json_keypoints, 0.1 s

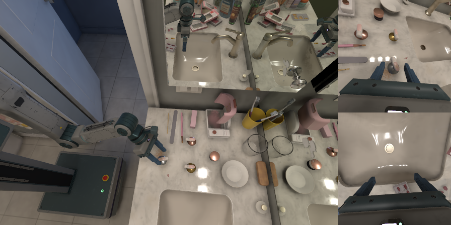R 724 -240 69, 0 0 -100, 0 -100 0, 110. L 654 117 46, 59 -34 -73, -22 -94 26, 54. Camera 726 -31 755, -7 45 -89, 100 9 -3
{"right": {"points": [724.6, -240.3, 189.1, 724.3, -175.4, 69.1, 724.4, -305.4, 69.2]}, "left": {"points": [583.3, 158.3, 134.1, 645.3, 82.4, 55.6, 661.9, 151.8, 36.4]}}

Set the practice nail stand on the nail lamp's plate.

{"right": {"points": [724.2, -240.1, 189.3, 724.0, -175.3, 69.2, 724.0, -305.3, 69.4]}, "left": {"points": [592.8, 153.0, 120.6, 655.2, 77.4, 42.2, 671.6, 146.8, 23.1]}}
